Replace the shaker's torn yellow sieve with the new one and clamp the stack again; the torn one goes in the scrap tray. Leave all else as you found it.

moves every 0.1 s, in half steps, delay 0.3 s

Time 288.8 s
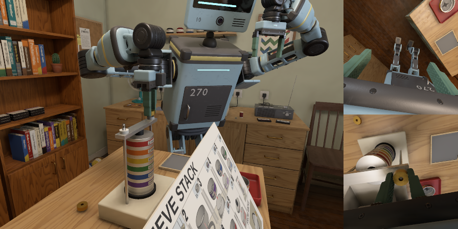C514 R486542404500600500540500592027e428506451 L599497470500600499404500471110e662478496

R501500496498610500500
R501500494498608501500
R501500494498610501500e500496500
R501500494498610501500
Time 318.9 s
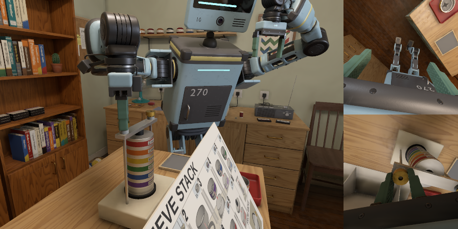C514 R473542371500600500495500600028e442503440 L599497469500600499404500471110e662479496

R500502500500610502500
R500502500500608500500
R500502500500608500500e500494498
R500502500502610500500
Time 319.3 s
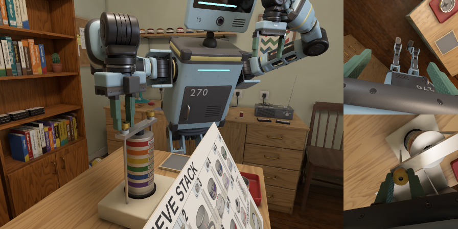C514 R473542371500600500571500570027e442503440 L599497469500600499404500471110e662479496

R500502500502610500500
R500502500502608500500
R500502500502608500500
R500502500502610500500
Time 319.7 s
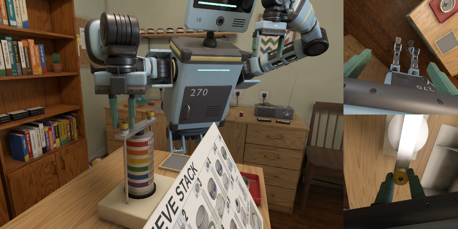C514 R473542371500600500600500495027e442503440 L599497469500600499404500471110e662479496

R500502500502610500500
R500502500502610500500
R500502500502608500500e502494500
R500502500502608500500
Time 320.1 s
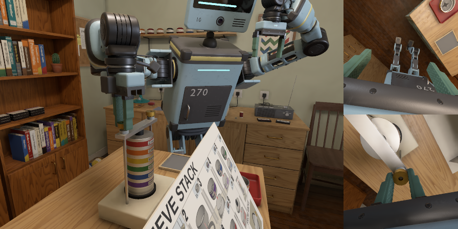C514 R473542371500600499563499423027e442503440 L599497469500600499404500471110e662479496

R500502500502610500500
R500502500502610500500
R500502500502602500500
R500502500502562499500
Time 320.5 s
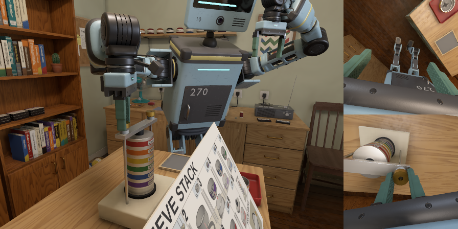C514 R473542371500600499486499401027e442503441 L599497469500600499404500471110e662478496

R500502500500522498500
hold
hold
R500502500500490500514
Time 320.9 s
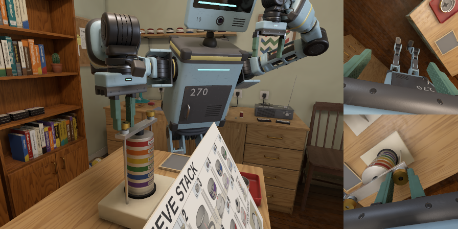C514 R473542371500600499433499426027e442503440 L599497469500600499404500471110e662478496

R500502500500476500510
R500500500500442498500
R500498500500410498500
R500500500500394500500
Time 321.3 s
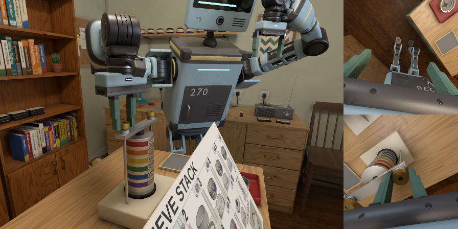C514 R473543371499600500436499423037e442503440 L599497469500600499404500471110e662478496

R500500500500390500500e500494500
R500500500500390500500
R500498500500392500500
R500498500500392500500
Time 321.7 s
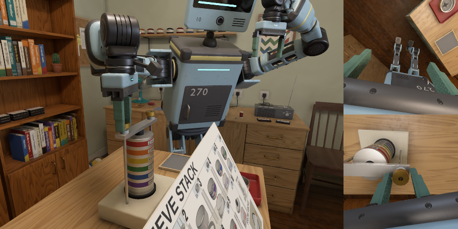C514 R472543371500600500488500401037e442504440 L599497469500600499404500471110e662478496

R500500500500392500500
R500500500500390500500
R500500500500390500500
R500502500500390500500
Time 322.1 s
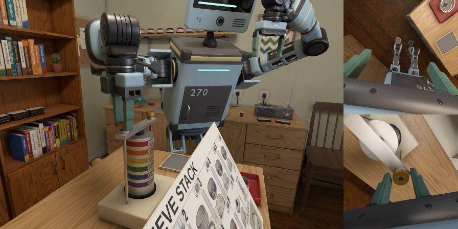C514 R473542371500600500573500432037e442503440 L599497469500600499404500471110e662479496

R500500500500392498500e500496500
R500500500500392498500
R500500500498390500500
R500500500498392500500
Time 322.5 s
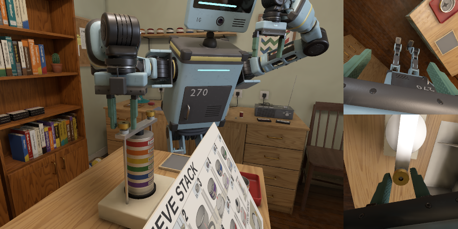C514 R473543371500600500600500508037e442504440 L599497469500600499404500471110e662479496

R500500500500392500500
R500500500500392500500
R500500500500390500500
R500500500500390500500e500494502
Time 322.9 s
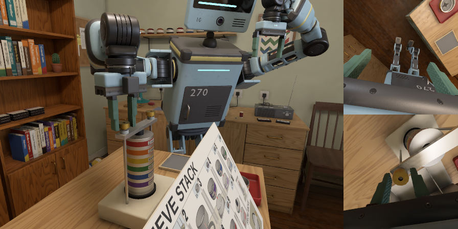C514 R473542371500600500561500579037e442503440 L599497469500600499404500471110e662479496

R500502500500392500500
R500500500500392500500
R500502500500390500500
R500498500500390500500
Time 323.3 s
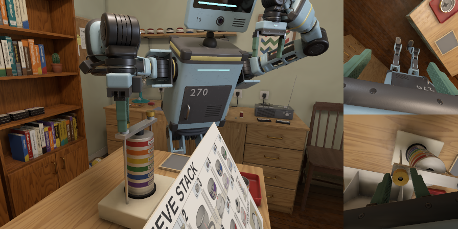C514 R473542371500600500482500598037e442503440 L599497469500600499404500471110e662478496

R500500500500392500500
R500500500500392500500
R500500500500400500478
R500500500500444500500
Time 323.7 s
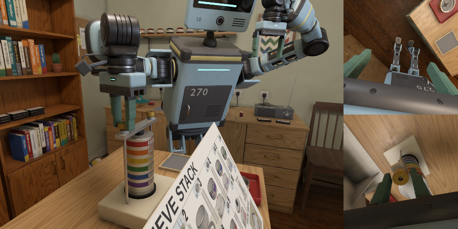C514 R473542371500600500415500553037e442503440 L599497469500600499404500471110e662478496

R500500500500500500500
R500500500500554500500
R500500500502592500500e502492500
R500500500502606500500
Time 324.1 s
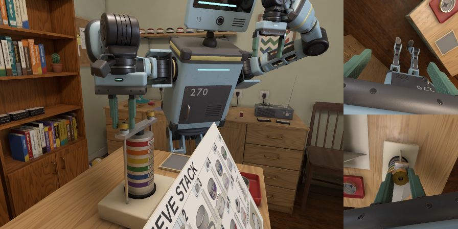C514 R473543371500600500400500502028e442504440 L599497469500600499404500471110e662478496

R500500500500608500500
R500500500500608502500
R500500500500610502500
R500500500500610500500
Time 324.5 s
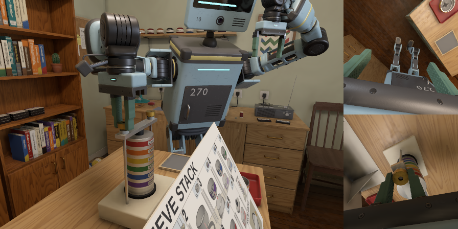C514 R473543371500600500423500564028e442503440 L599497469500600499404500471110e662478496

R500500500500610500500
R500500500500610500500
R500500500500608500500e500494500
R500500500500608500500
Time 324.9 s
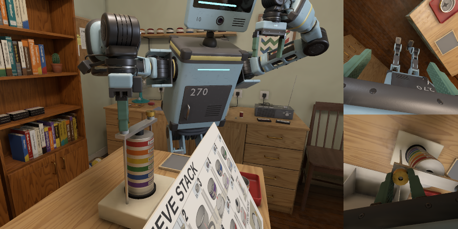C514 R473543371500600500496500600028e442503440 L599497469500600499404500471110e662478496

R500500500500608500500
R500500500500610500500
R500500500500610500500
R500500500500610500500
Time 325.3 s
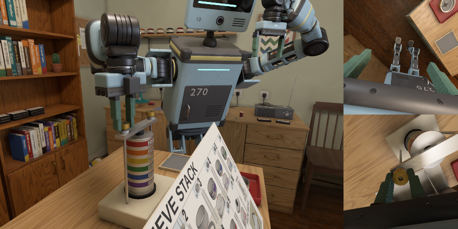C514 R473543371500600500571500571028e442503440 L599497469500600499404500471110e662478496

R500500500500608500500
R500500500500608500500
R500500500500610500500e497494503
R500500500500610500500
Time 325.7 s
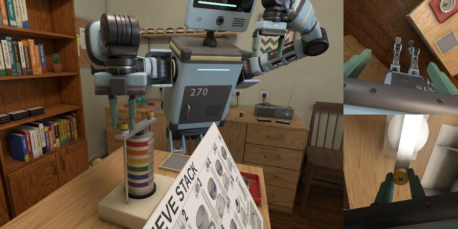C514 R473543371500600500600500495028e442503440 L599497469500600499404500471110e662478496

R500500500500610500500
R500500500500608500500
R500500500500608500500
R500500500502610500500
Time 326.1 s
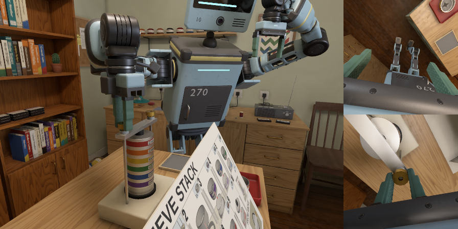C514 R473543371500600500571500430028e442503440 L599497469500600499404500471110e662479496

R500500500502610500500
R500500500500610500500
R500500500500602500500e500494500
R500500500500562500500
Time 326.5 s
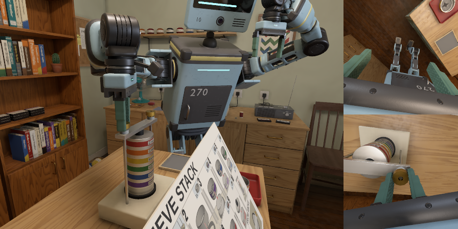C514 R472543371500600500485500401028e442503440 L599497469500600499404500471110e662478496

R500500500500522500500
hold
hold
R500500500500492500515
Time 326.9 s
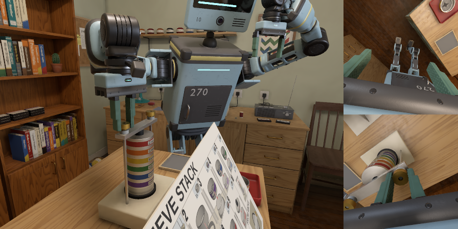C514 R473543371500600500433500426027e442503440 L599497469500600499404500471110e662478496

R500500500500478500510
R500500500500442500500
R500500500500408500500
R500500500500394500500
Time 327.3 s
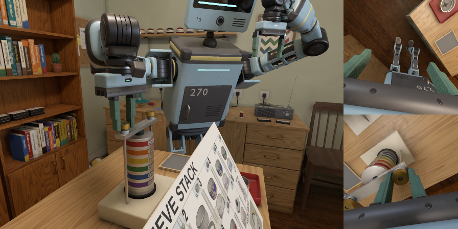C514 R473543371500600500436500423037e442503440 L599497469500600499404500471110e662478496

R500502500500392500500
R500502500500392500500
R500500500500390500500
R500498500500390500500e500494500
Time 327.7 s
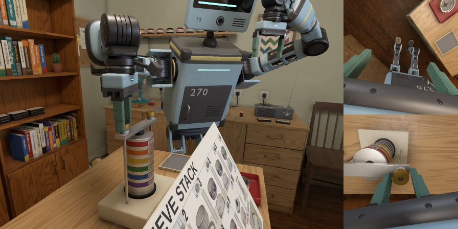C514 R472543371500600500499500400037e442503440 L599497469500600499404500471110e662478496

R500500500500392500500
R500500500500392500500
R500500500500390500500
R500500500500390498500
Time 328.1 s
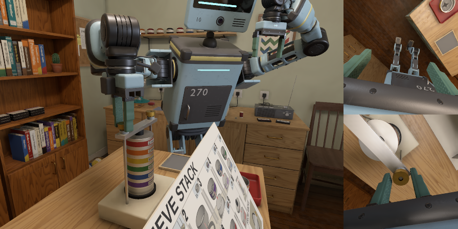C514 R473543371500600500573500432037e442503440 L599497469500600499404500471110e662479496

R500500500500392498500
R500500500500392500500
R500500500500390500500
R500500500500390500500e500494502
